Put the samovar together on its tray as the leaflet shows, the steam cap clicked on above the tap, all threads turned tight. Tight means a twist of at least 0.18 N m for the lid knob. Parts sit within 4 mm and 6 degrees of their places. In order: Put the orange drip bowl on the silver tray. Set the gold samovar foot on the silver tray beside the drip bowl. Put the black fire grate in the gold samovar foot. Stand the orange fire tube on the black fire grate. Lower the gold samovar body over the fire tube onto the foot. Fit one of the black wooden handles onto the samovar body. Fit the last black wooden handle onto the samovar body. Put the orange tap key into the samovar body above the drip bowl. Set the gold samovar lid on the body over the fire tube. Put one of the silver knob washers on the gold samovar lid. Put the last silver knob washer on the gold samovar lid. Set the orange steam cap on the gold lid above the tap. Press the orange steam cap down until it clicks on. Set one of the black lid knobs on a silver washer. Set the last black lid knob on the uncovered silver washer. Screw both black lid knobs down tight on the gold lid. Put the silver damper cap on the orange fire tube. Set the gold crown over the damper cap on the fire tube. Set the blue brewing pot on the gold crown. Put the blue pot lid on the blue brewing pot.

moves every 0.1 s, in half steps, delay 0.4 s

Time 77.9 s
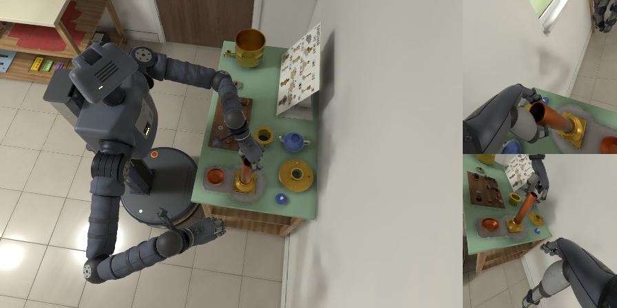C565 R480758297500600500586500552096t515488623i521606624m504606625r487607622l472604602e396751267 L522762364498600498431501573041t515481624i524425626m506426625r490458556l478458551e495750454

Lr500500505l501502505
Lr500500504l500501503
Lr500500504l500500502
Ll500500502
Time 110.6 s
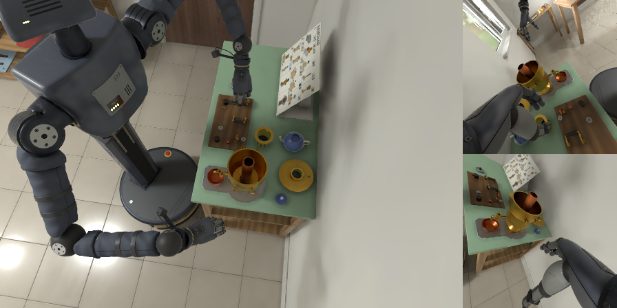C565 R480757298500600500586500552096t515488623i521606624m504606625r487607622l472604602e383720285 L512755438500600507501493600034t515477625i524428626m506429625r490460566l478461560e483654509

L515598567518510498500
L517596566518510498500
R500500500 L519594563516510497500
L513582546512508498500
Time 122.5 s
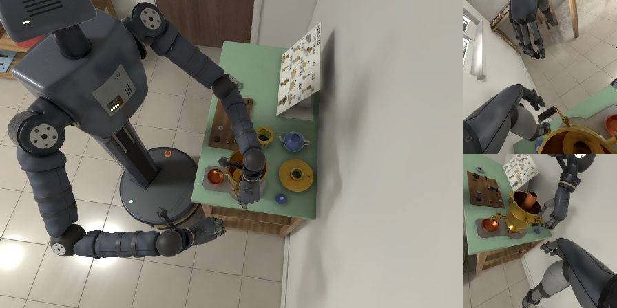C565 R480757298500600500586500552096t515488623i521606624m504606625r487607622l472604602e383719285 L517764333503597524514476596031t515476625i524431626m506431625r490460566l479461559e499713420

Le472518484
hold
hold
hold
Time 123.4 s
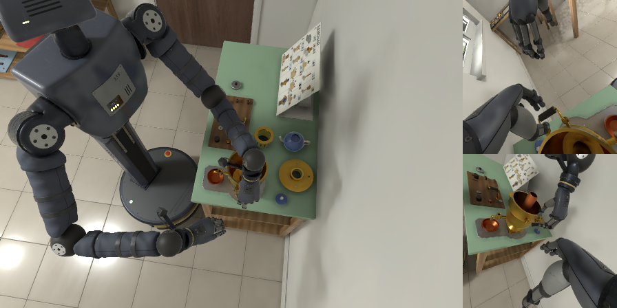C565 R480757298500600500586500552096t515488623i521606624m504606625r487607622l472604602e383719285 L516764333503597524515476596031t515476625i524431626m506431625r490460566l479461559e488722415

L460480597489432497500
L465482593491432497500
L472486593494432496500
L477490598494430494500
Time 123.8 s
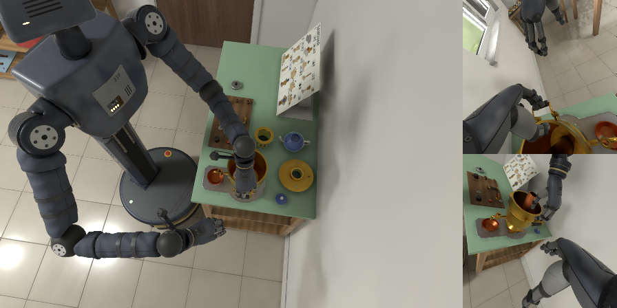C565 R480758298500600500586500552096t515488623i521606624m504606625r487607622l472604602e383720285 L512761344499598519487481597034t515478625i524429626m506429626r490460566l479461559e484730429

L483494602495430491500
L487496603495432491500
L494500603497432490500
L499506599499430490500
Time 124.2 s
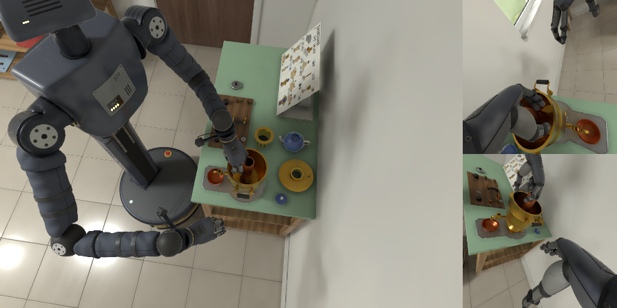C565 R480758298500600500586500552096t515488623i521606624m504606625r487607622l472604602e383720285 L503757366494600508435490575034t515478625i524429626m506429626r490460566l479461559e465740452

L502514596501430489500
L505522591501432489500
L508532588503432491500
L512542582505430490500
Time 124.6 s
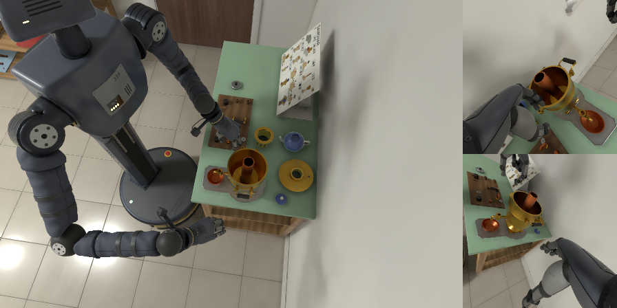C565 R480757298500600500586500552096t515488623i521606624m504606625r487607622l472604602e383720285 L501756386498600502408498540034t515478625i524429626m506429626r490460566l479461559e452741462

L516554575507430489500e458504482
L520562569508432491500e481506479
L525570563508432493500e491510465
L526576561508430493500e496512449
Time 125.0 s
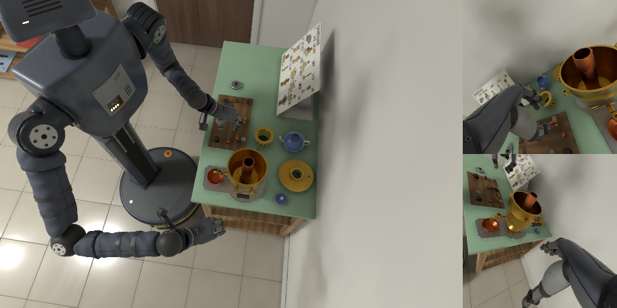C565 R480757298500600500586500552096t515488623i521606624m504606625r487607622l472604602e383720285 L503761408506600502402506483034t515478625i524429626m506429626r490460566l479461559e433742467

L527578556510432491500e504512442
L527578556510432491500e517512437
L529578558510432491500e531510435
L528576554508436493500e543506440
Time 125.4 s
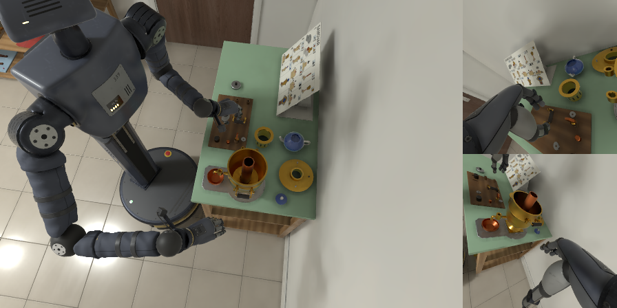C565 R480757298500600500586500552096t515488623i521606624m504606625r487607622l472604602e383720285 L508775423509599511423514437034t515478625i524429626m506429626r490460566l479461559e430743460

L519572540507452496500
L510564524503472497500
L504540511501486497500
L501514504
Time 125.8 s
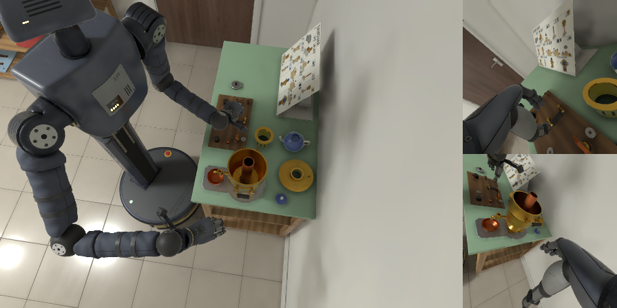C565 R480757298500600500586500552096t515488623i521606624m504606625r487607622l472604602e383719285 L514792436507597522465523409034t515478625i524429626m506429626r490460566l479461559e436745446

L500502500
hold
hold
hold
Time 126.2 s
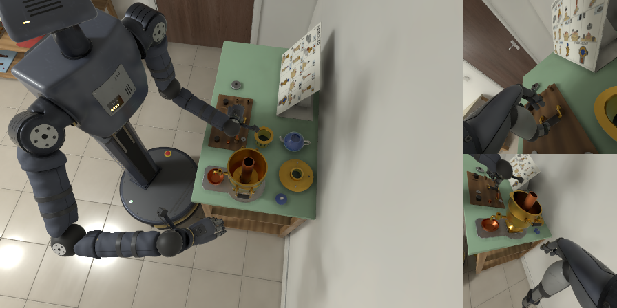C565 R480758298500600500586500552096t515488623i521606624m504606625r487607622l472604602e383719285 L516803440504597526484526405034t515478625i524429626m506429626r490460566l479461559e441745442

hold
hold
hold
hold
hold
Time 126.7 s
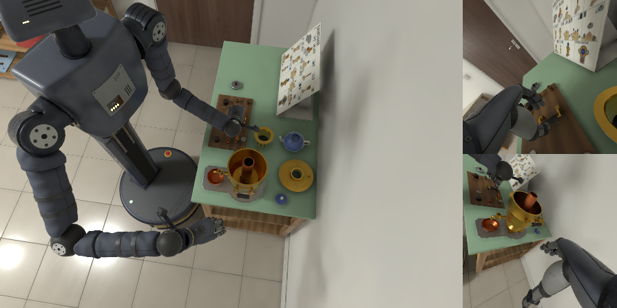C565 R480757298500600500586500552096t515488623i521606624m504606625r487607622l472604602e383719285 L516803440504597525484526405034t515478625i524429626m506429626r490460566l479461559e440745442

hold
L496520501
L492540502
L496542501
L500532500
L500518500
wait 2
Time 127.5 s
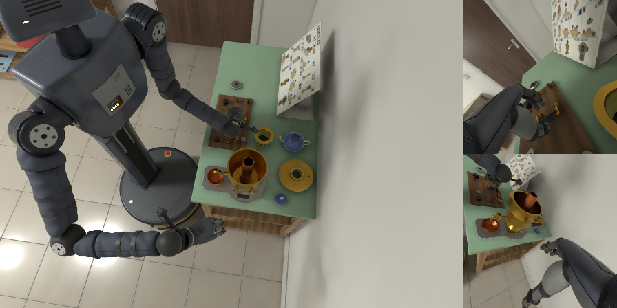C565 R480757298500600500586500552096t515488623i521606624m504606625r487607622l472604602e383719285 L515808441504597526484526405034t515478625i524429626m506429626r490460566l479461559e441745441

hold
Lt500494500i500507500m500505500
hold
Lt500494500i500508500m500505500
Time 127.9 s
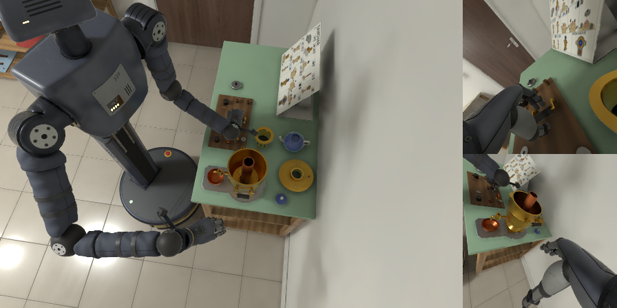C565 R480757298500600500586500552096t515488623i521606624m504606625r487607622l472604602e383719285 L515812441504597525484526405034t515478625i524429626m506429626r490460566l479461559e441745440

Lt500495500i500508500m500506500
Lt500495500i500507500m500505500
Lt500495500i500508499m500506500
Lt500495500i500502499m500506500
Lt500500499m500506500
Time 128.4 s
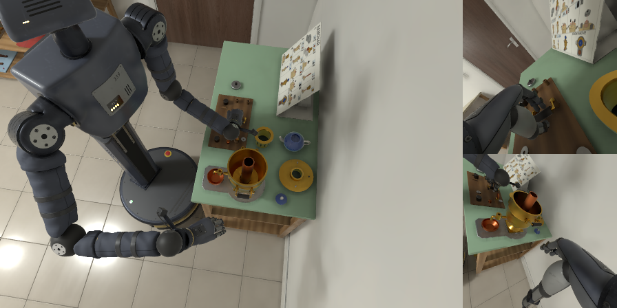C565 R480757298500600500586500552096t515488623i521606624m504606625r487607622l472604602e383719285 L515812441504597525484526405022t515472625i524436626m506434626r490460566l479461559e441745440

Lt501493498i499507498m500503498
Lt502482494i498512496m500507496r500500498l500500498
Lt503472490i497516495m499511494r500500497
Lt503470488i496517494m499513494l501500497
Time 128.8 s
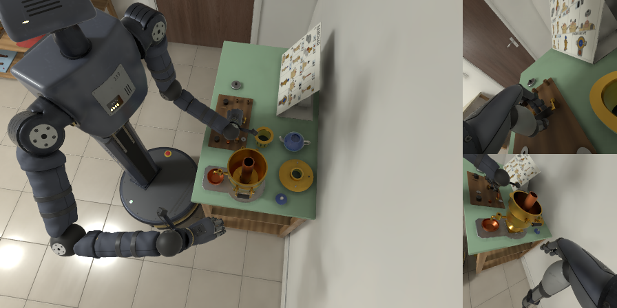C565 R480757298500600500586500552096t515488623i521606624m504606625r487607622l472604602e383719285 L515812441504597526484526405015t515469625i525440626m506440626r490460566l479461559e441745440

L502492499r500500497
L500478500i496518493r500500497l501500498
L503466497500508500500m499513493l500500498
L510456492500520500500r500500497l500500498
L519456487501536502500
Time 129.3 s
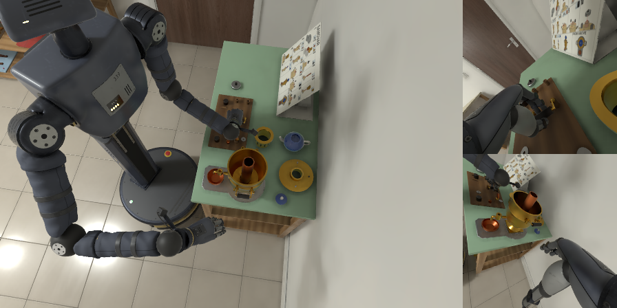C565 R480757298500600500586500552096t515488623i521606624m504606625r487607622l472604602e383719285 L515811441504597526484526405012t515467624i524441626m506441625r490460563l479461557e441745440

L527462481499552503500r500499497l500499498e498496564
L533468479498562501500e503492581
L537470477498566501500e505488578
L537470477498566501500m500513494r499499498l500499498e505484574
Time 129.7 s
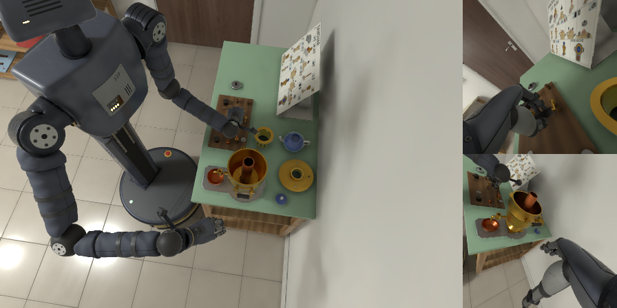C565 R480757298500600500586500552096t515488623i521606624m504606625r487607622l472604602e383719285 L517804440507597525474526407011t514468624i524441626m506441625r490460560l479460554e439745445

L534470476498566501500e512480576
L529468474498566501500e517474579
L527468474498566501500t505472488i496517493r500498499l500499499e526468580
L527466472498564501500e534460579
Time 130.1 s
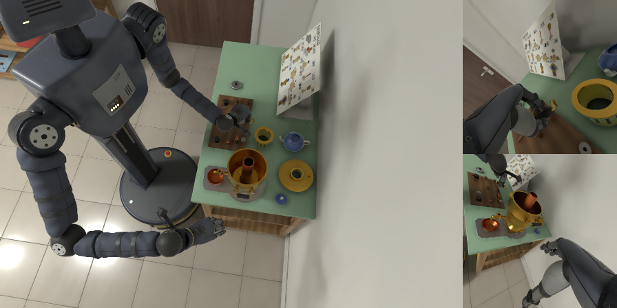C565 R480757298500600500586500552096t515488623i521606624m504606625r487607622l472604602e383719285 L525797434516597519435524428011t514468624i524442626m506441625r490459558l479459553e440743462

L524466471498564501500
L520466470498564501500
L515466470499560503500
L511468469499558503500
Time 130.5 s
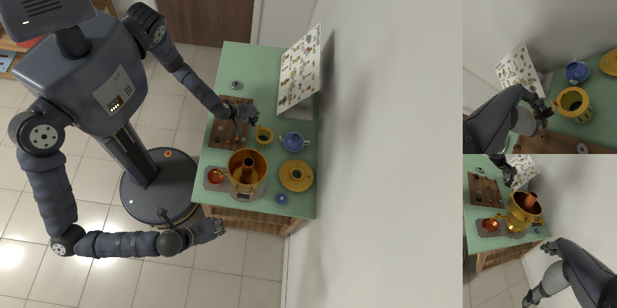C565 R480757298500600500586500552096t515488623i521606624m504606625r487607622l472604602e383720285 L531790428522597509408523468011t514467624i524442626m507440625r490458556l478458551e445736478

L508468468499558503500
L506468467501558502500e574426547
L505464465500562500500
L500464462499566503500
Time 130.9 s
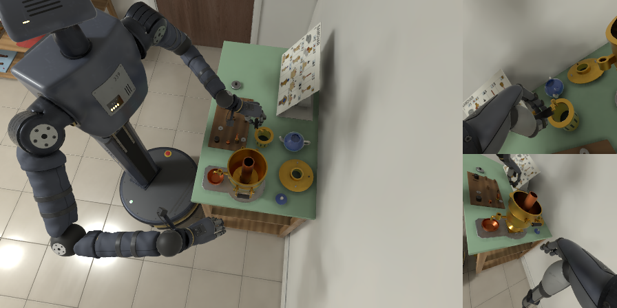C565 R480757298500600500586500552096t515488623i521606624m504606625r487607622l472604602e383719285 L535784422522598499403522507011t514467624i524441626m507440625r490457556l478458551e453728489

L496466461499566503500
L493468466501560502500
L493472471501552502500
L491474473501546502500
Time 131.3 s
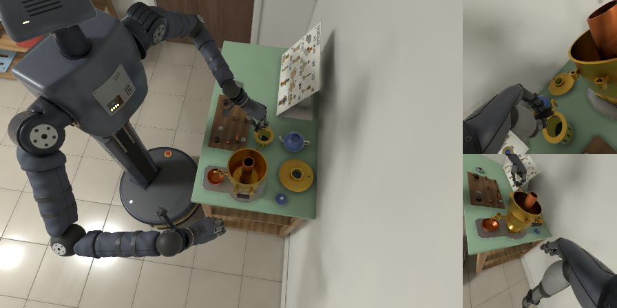C565 R480757298500600500586500552096t515488623i521606624m504606625r487607622l472604602e383720285 L535777414519598491416521549011t514467624i524441626m507440625r490457556l478458551e468713499

L493478477500542500500
L494482481500536500500
L494484481501534502500
L491482480501534502500
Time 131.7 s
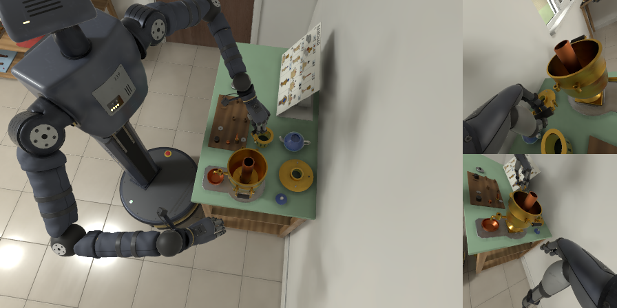C565 R480757298500600500586500552096t515488623i521606624m504606625r487607622l472604602e383720285 L533770405511598484449519584011t514467624i524441626m507440625r490457556l478458551e488692499

L487478473501544502500
L480474464501556502500
L480484464498554501500
L487504473500540500500
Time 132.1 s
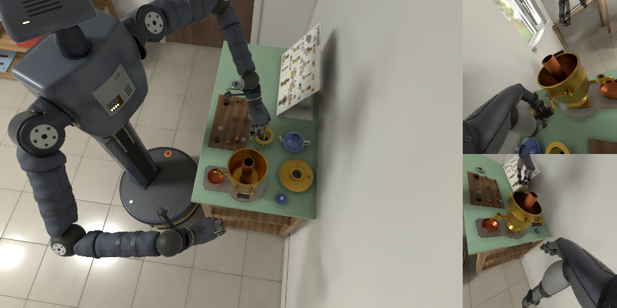C565 R480757298500600500586500552096t515488623i521606624m504606625r487607622l472604602e383720285 L531766402506598483470519594011t514467624i524441626m507440625r490457556l478458551e493686497

L493512485500522500500
L496506495500510500500
L498502501
Lt506472489m498514493
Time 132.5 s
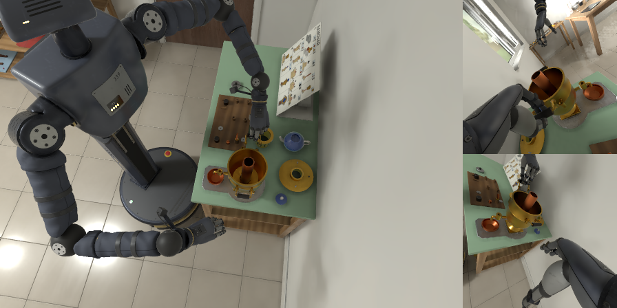C565 R480757298500600500586500552096t515488623i521606624m504606625r487607622l472604602e383720285 L527762394498598482509518598011t514467624i524441626m507440625r490457556l478458551e497691489

hold
hold
hold
L501504502496494506500
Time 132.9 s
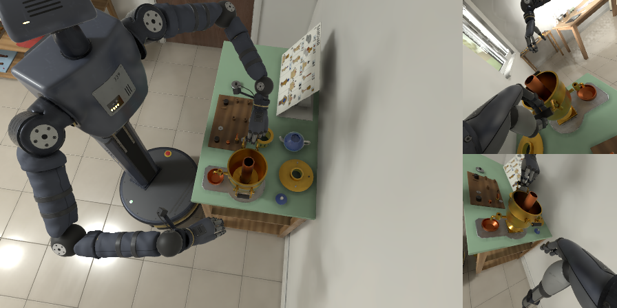C565 R480757298500600500586500552096t515488623i521606624m504606625r487607622l472604602e383720285 L527764393497598482516518597011t514467624i524441626m507440625r490457556l478458551e498693488

L501508504490490509500m501512494
L501510502492492507500
L500514500
L499520498
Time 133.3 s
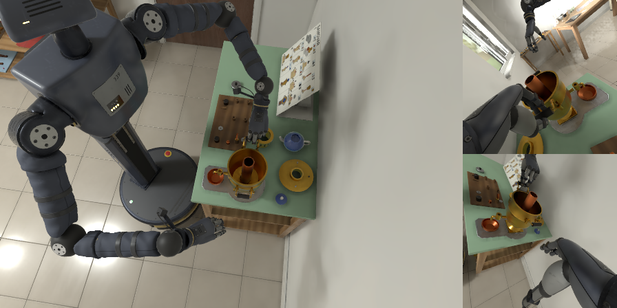C565 R480758298500600500586500552096t515488623i521606624m504606625r487607622l472604602e383720285 L527764393497598482515519597011t515468624i523441626m505441625r490457556l478458551e497693488

L499526498
L500524500
L500516500
hold
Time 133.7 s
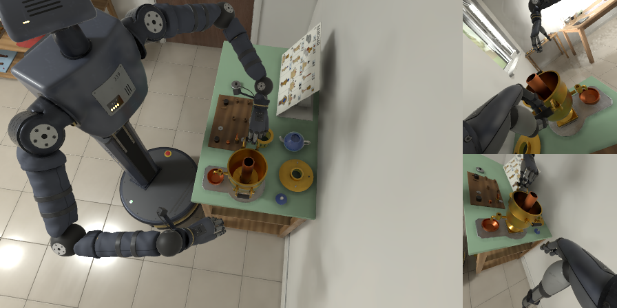C565 R480757298500600500586500552096t515488623i521606624m504606625r487607622l472604602e383720285 L527767393493597477510523597012t515468624i524442626m507441625r490457556l478458551e496695488

hold
hold
Lt502485496i499509497m499507497
Lt500499500i500501500m500501500
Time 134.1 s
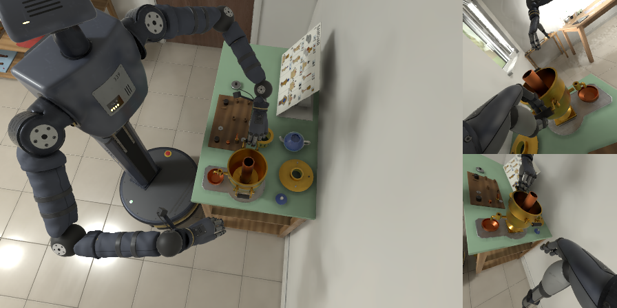C565 R480757298500600500586500552096t515488623i521606624m504606625r487607622l472604602e383720285 L527771393493597477510523597012t515468624i524442626m507441625r490457556l478458551e496697487

Lt500501500i500498500m500498500
Lt500502500i499497500m500497500
Lt500503499i500496499m500496499
Lt501507499i499490499m500493499r500501502l500501501
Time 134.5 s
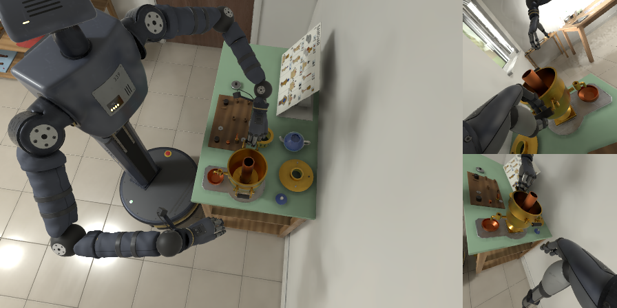C565 R480757298500600500586500552096t515488623i521606624m504606625r487607622l472604602e383720285 L527771393493597477510523597013t515469625i524442626m507441625r490457556l478458551e496697487

Li500491499m500493500r500504504l501503503
Lt500504500r500501505l500502504
Lt500500501i500498500r500501503l501502506
Lt500499500m499499500r500500506
